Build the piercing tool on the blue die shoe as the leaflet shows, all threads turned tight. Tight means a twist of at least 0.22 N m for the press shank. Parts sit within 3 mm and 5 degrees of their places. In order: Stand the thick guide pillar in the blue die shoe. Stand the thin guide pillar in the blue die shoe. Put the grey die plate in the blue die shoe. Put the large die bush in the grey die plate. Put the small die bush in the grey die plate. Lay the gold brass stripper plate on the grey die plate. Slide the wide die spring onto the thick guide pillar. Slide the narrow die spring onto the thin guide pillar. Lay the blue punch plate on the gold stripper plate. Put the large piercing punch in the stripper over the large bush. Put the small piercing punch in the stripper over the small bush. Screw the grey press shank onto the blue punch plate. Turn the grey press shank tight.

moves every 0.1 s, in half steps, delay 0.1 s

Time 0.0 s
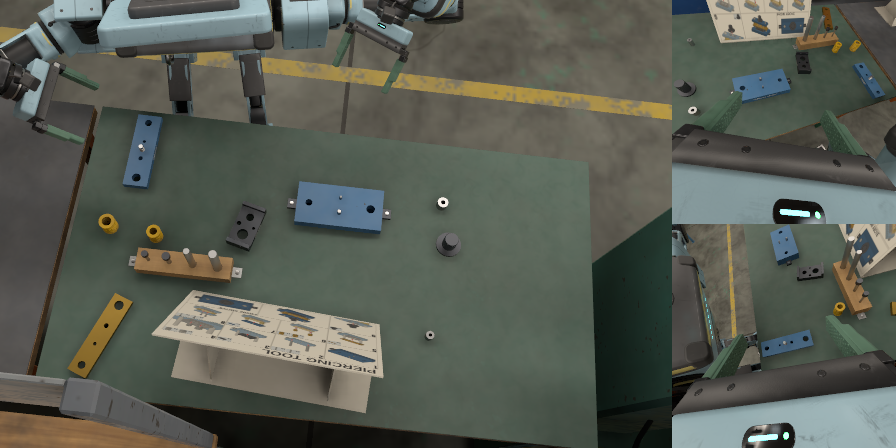C569 R390808422575566494486507401110e307833446 L527807447460561432416506554110e580834518

hold
R500496500 L500496500
R500488502e505492497 L500488502e500490498
R500476502e507482495 L500476502e500478500
R500466502e509474495 L500466502e500468500
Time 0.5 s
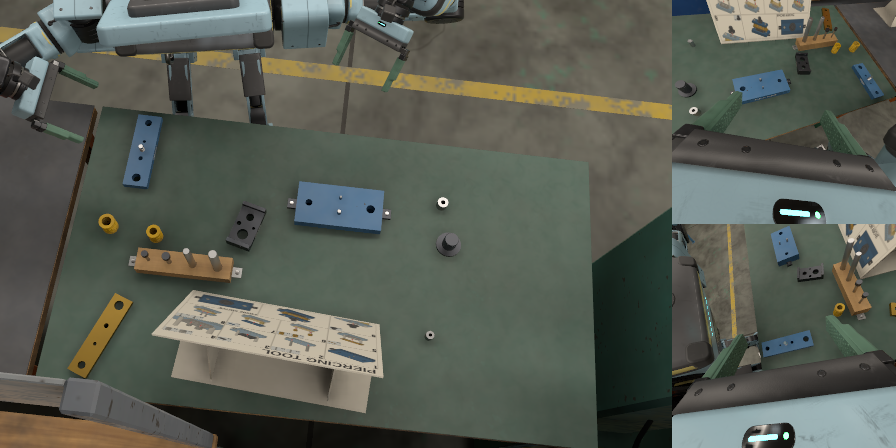C569 R390806422575566494486507401110e307832445 L527805447460561432416506554110e580833518

R500456502e509464495 L500456502e500458500
R500446500498500500500e511456494 L500446500498500500500e500450502
R500450500e509456495 L500450500e501450504
R500464500e504466501 L500462500e499462504
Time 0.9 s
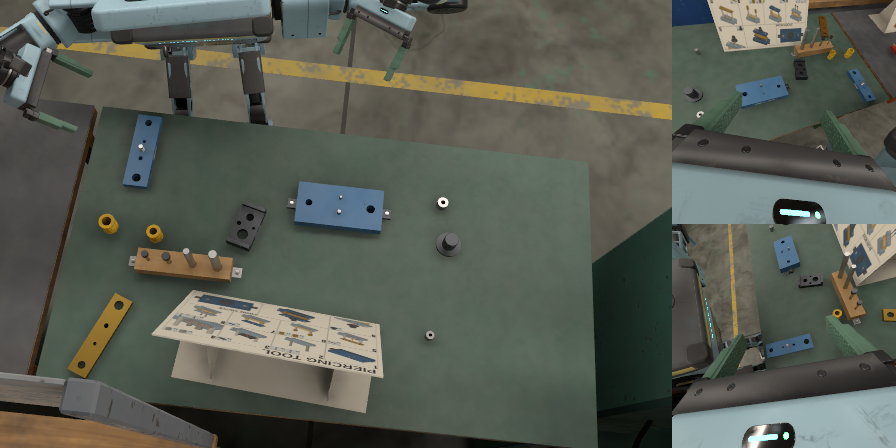C569 R390794423575566493486506401110e310822444 L526793447460561431416506554110e580821518

R500466500e504466501 L500466500e500466502
R500462500e504466501 L500464500e500464502
R500460500e504462501 L500460500e501458504
R500460500e504462503 L500460500e499460504
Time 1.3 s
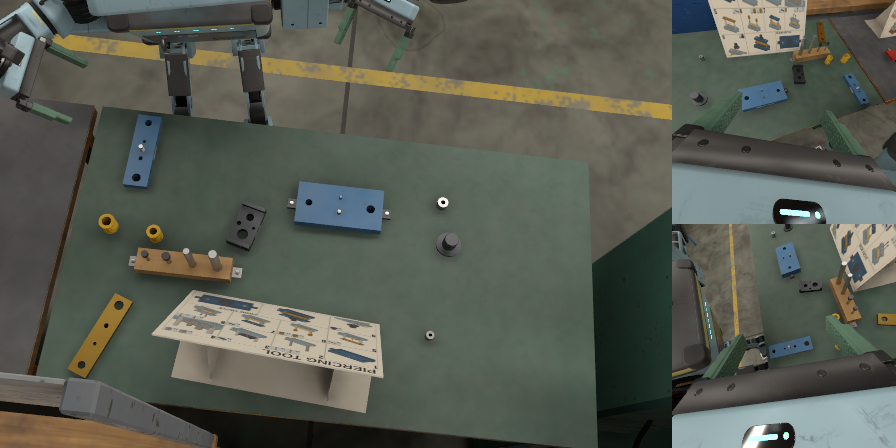C569 R390786423575566493486506401110e311815444 L526785447460561431416506554110e580813519

R500460502e504460503 L500460502e499460506
R500460500e501460506 L502460502e499462506
R500458500e501458504 L502458500e501456506
R500462500e501462504 L500462500498500500500e499460506
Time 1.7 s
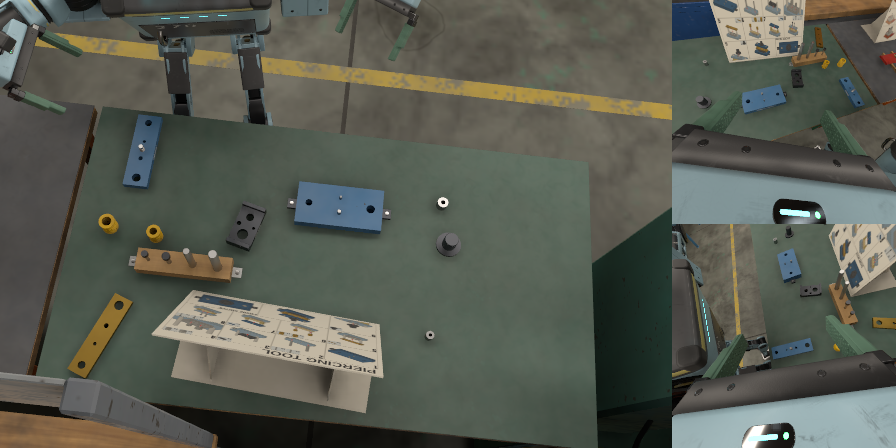C569 R390778423575566493486506401110e311808445 L527777447460561431416506554110e580806520

R500468500e503468505 L498468500e499466506
R500462500e503462507 L500462502e499460508
R500456502498500500500e500454510 L500456502e498452510
R500460502e500458510 L500460500e498454510
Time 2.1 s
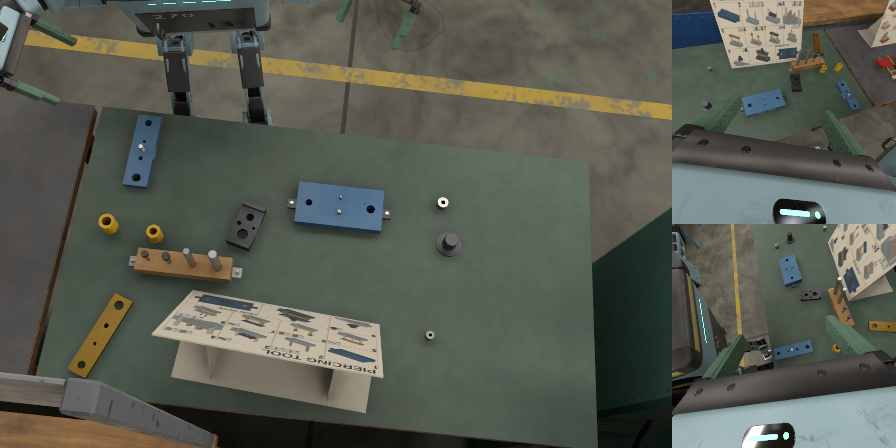C569 R390770423575566493486506401110e312800446 L526769448460560431416507554110e580797521

R500466500e502462510 L500464500e498458510
R500468498e500462514 L500468498e498458512
R501476496502500500500e497466518 L501476496502500500500e498464512
R501488494e500478514 L501488496e499476508
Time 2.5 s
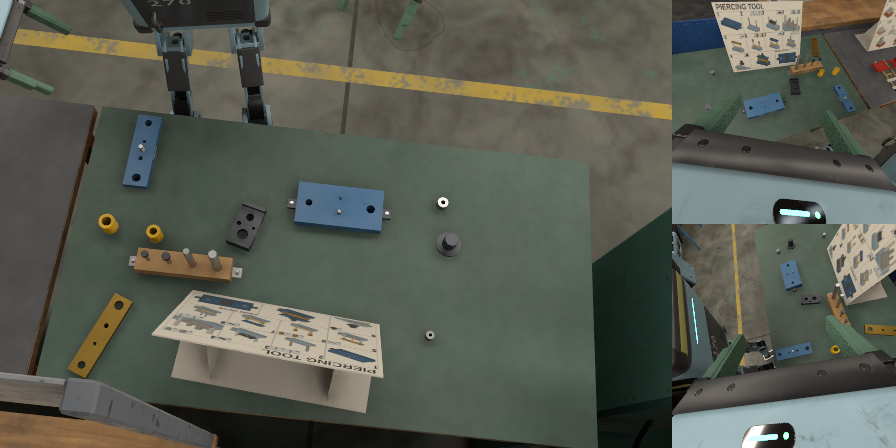C569 R390762423575566493486506401110e312791448 L526761447460561431416507554110e580787524

R501498494502500500500e501494506 L501496496e500490502
Re502502498 L501504496502498500500
hold
hold
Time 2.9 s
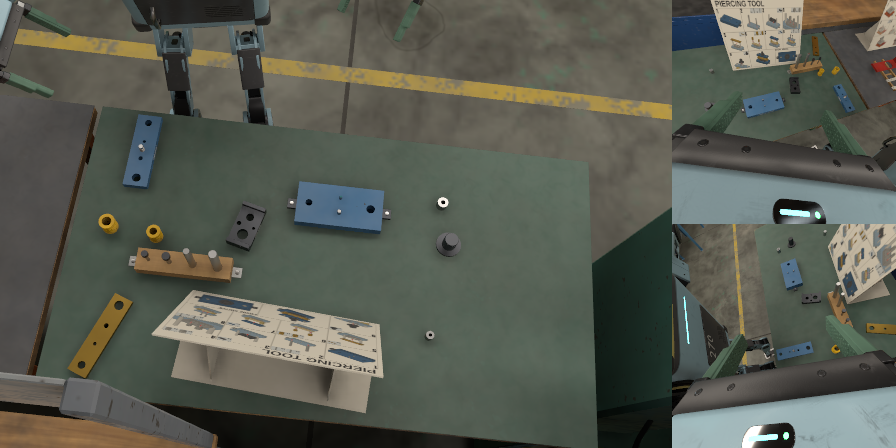C569 R390762422575566494486508401110e312789450 L526761446460562432416505554110e579784525

hold
hold
R500500500 B503503500
B507508501
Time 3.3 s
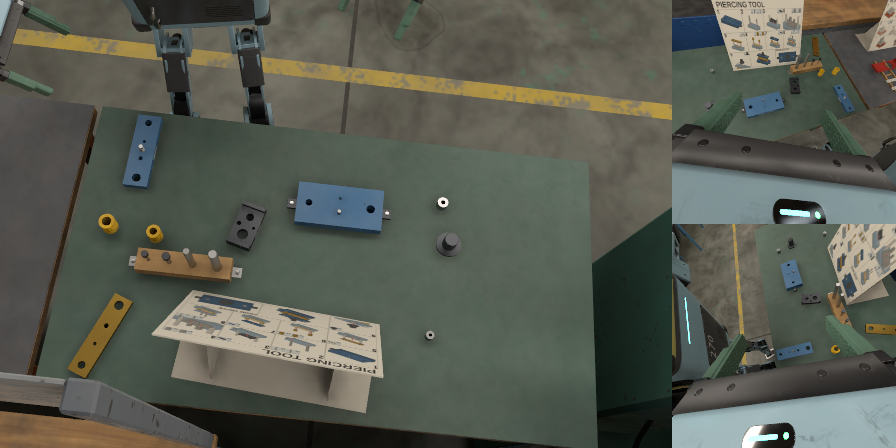C569 R390762422575566494486507401110e312788450 L526760446460561432416506554110e579784525

L504500499 B512513503
B517518504
B521523504
B524528504
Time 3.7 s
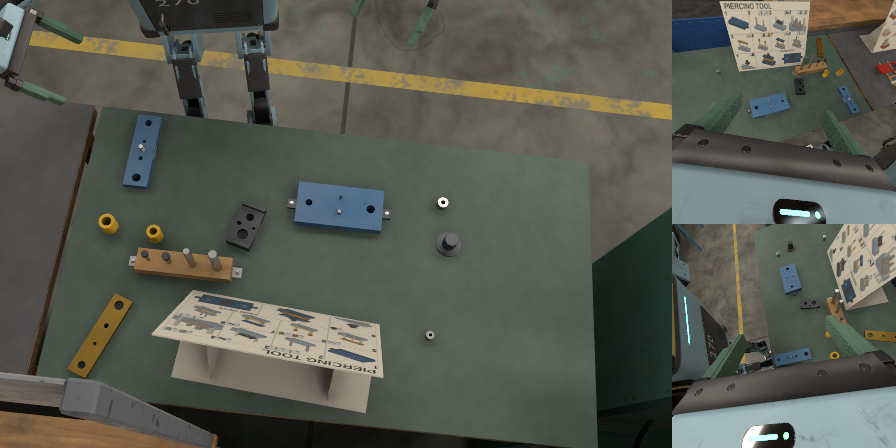C569 R399762415575566495487507401110e321788442 L536760441461561431415506553110e588784520

B527531505
B530533506
B531535506
B532536506
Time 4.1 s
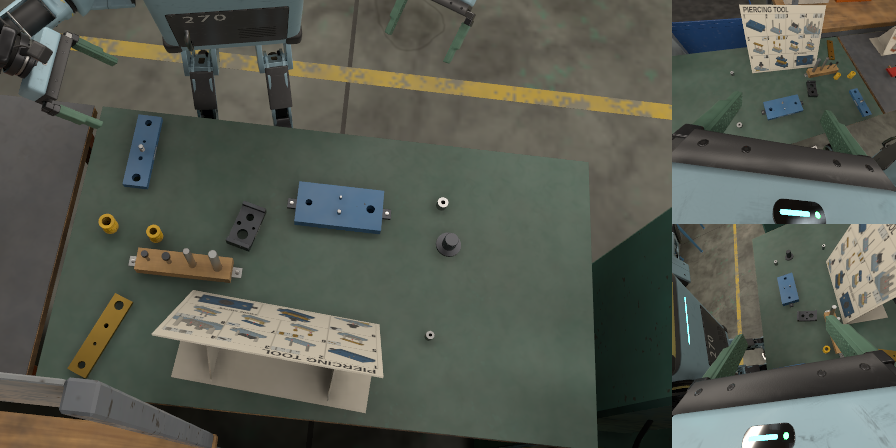C569 R417762404575566496489507401110e339788429 L553760432462561431415506552110e604784511

B532536506
B532535506
B530533505
B528531505
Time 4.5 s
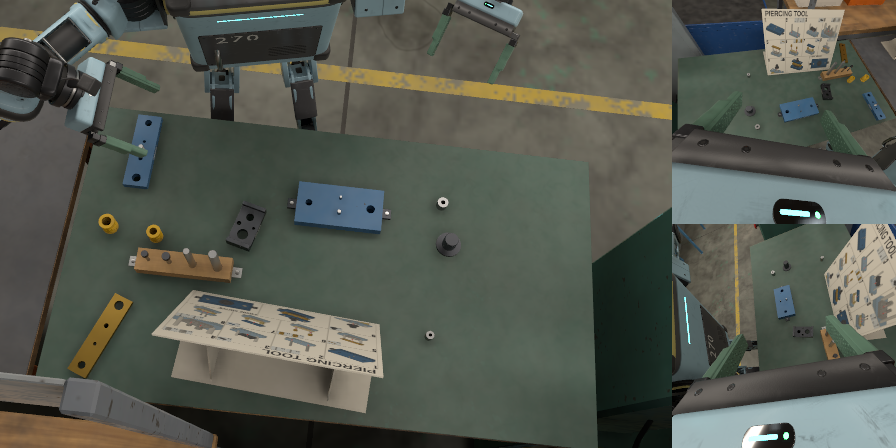C569 R437762391575566497490507401110e357788415 L572760421463561430414505550110e621784502

B525528505
B521524504
B517519503
B513514503
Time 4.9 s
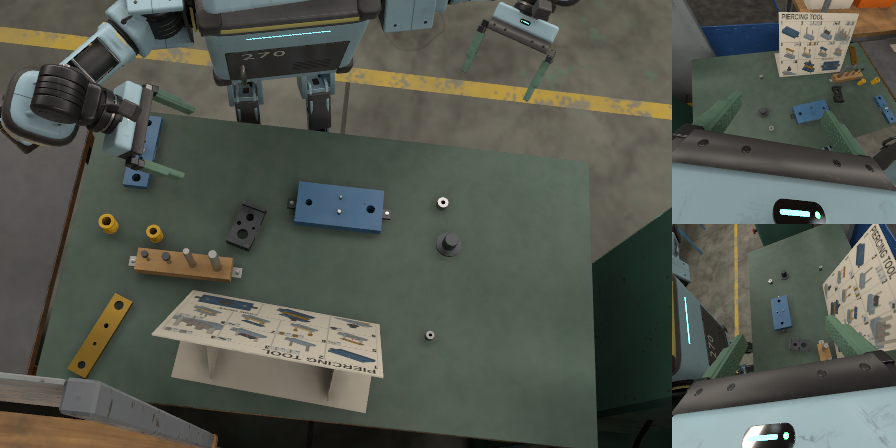C569 R449762383575566498491507401110e368788408 L584761415464561430413505549110e631784497

B509509502
hold
hold
hold
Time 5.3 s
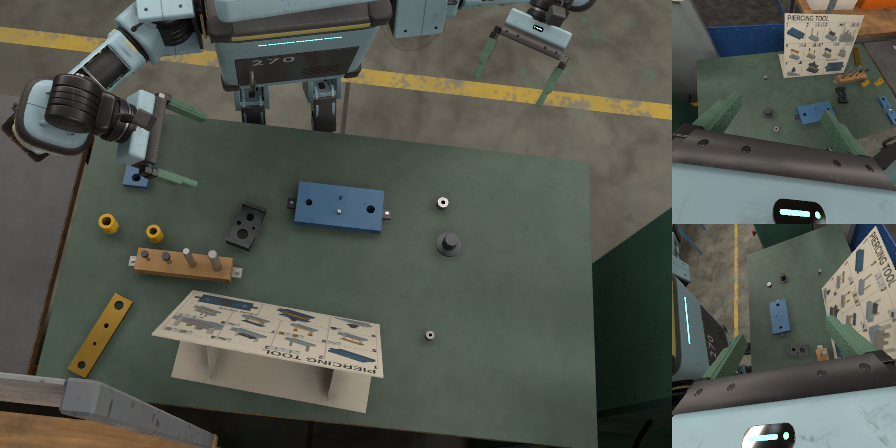C569 R453762380575566499492507401110e373788404 L588760413464561430413505549110e636784495

hold
hold
hold
hold
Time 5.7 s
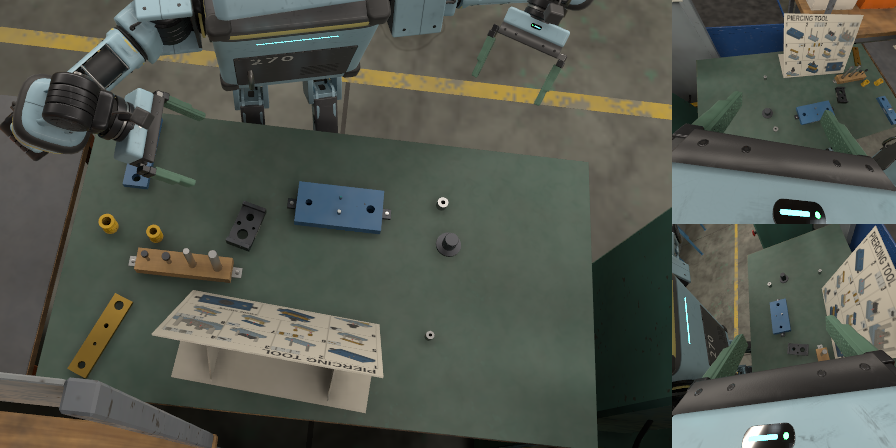C569 R453762381575566499492507401110e373788404 L588760413465561430413506549110e635784495

hold
E500499
E496488
E491471
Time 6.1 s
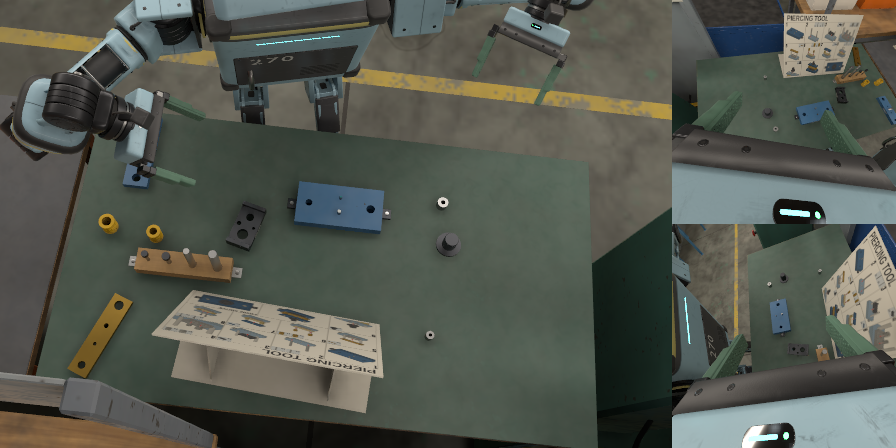C569 R453762381575566499492507401110e373788404 L587760413465561429413506549110e636784495

E487460
E489467
hold
hold
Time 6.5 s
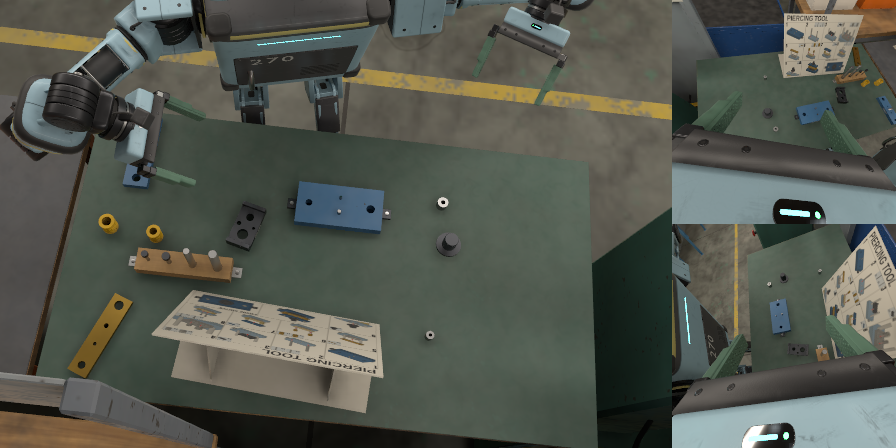C569 R453762381575566499492507401110e373788404 L587760413465561429413506549110e636784495

hold
hold
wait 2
R503520482500514502460
R506544463499530504460
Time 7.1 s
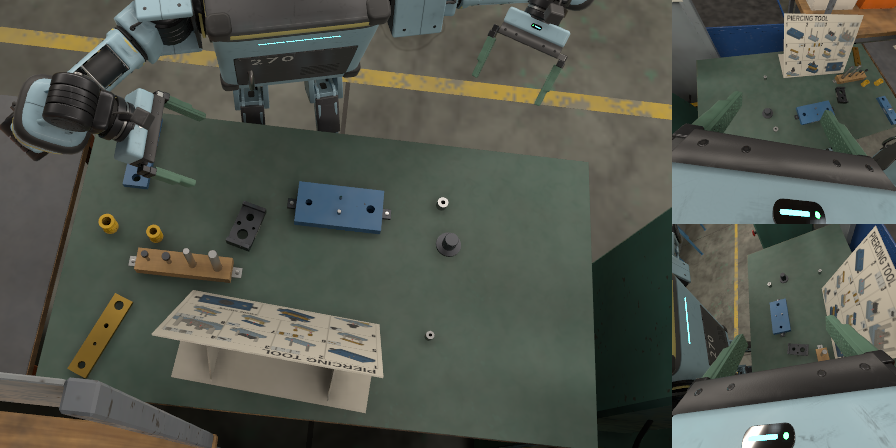C569 R453762380575566497491507401110e373789404 L588760413465561429413506549110e636784495

R508568449501544508460
R507584442500554510460
R505596446500558510463
R504604452503560509500
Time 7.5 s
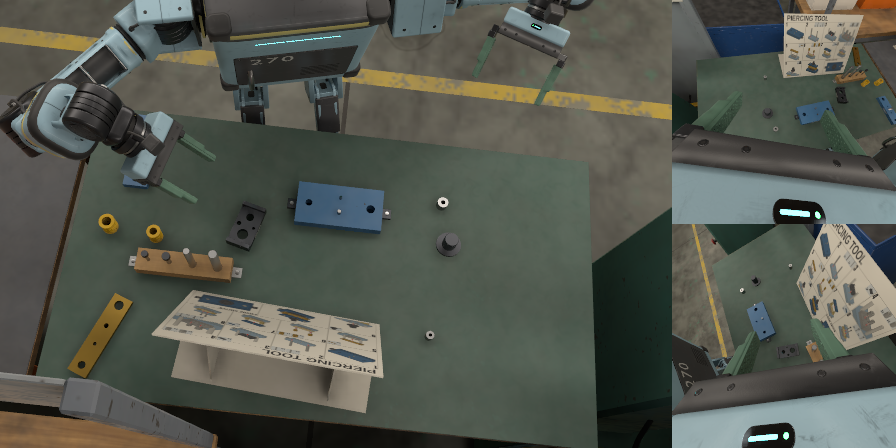C569 R455778369565571473456505410057e368793409 L587760413465561430413506549110e636784495

R501608460503562509500
R497610467505562509500
R494612473507562509500
R493612479507562509500
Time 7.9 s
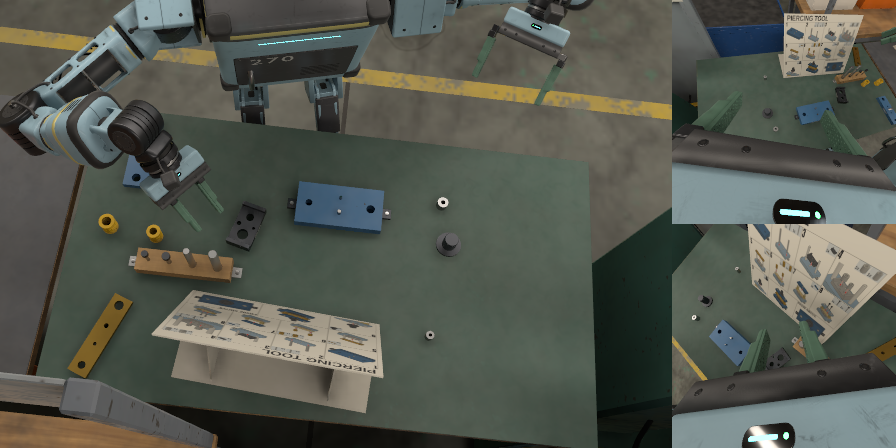C569 R455799362545575452424504435042e368798410 L587760413465561429413506549110e636784495

R494610485507562507500
R493606491507560507500
R493586495507548505500
R494564497506536503500
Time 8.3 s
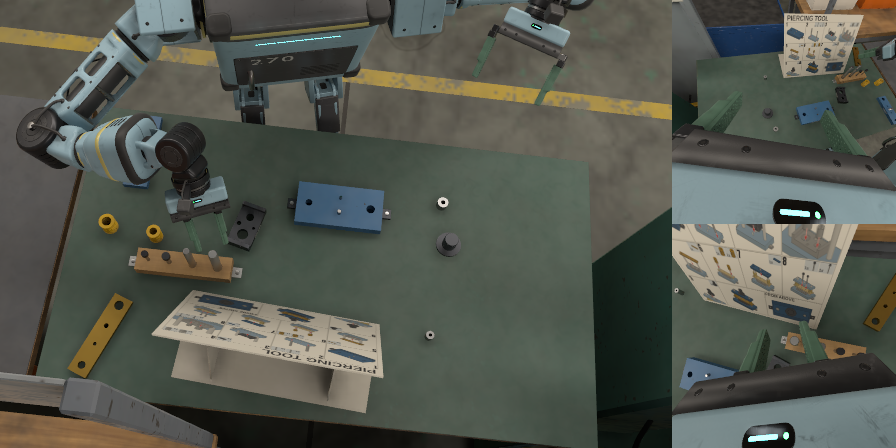C569 R453823358516580442403501476042e375807407 L587760413465561429413506549110e636784495

R496546499504524503500
R498530502502516502500
R498516502
hold
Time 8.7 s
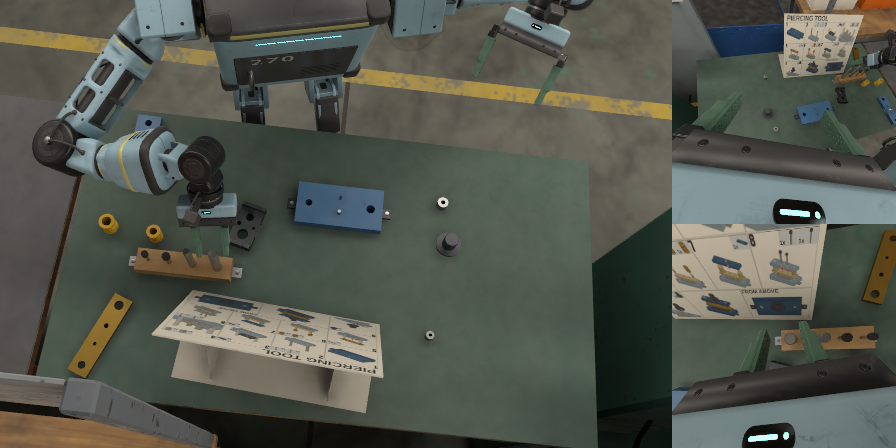C569 R452834358502582442400500497042e379813405 L587760413465561429413506549110e636784495

R500500500
hold
hold
R496518499502502500500
R490538498
